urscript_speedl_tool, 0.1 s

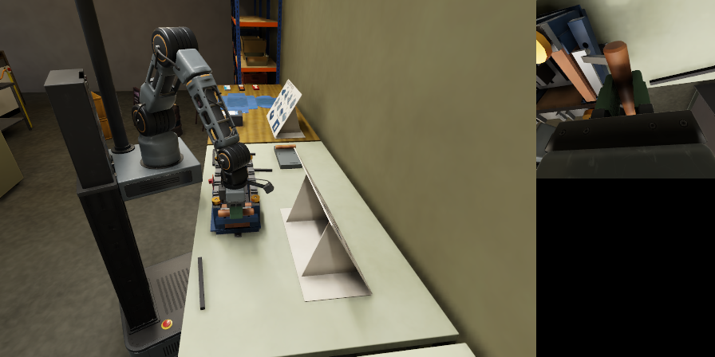R -90 543 710, 0 100 0, 12 0 -99, 21. Base. Camera 682, 1 51 86, 100 -2 0

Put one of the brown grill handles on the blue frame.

speedl(in_tool([0.006, -0.012, 0.012, 0.00, 0.00, 0.00]), a=5)
rq_move(255)
set_base([0.000, 0.000, 0.00])
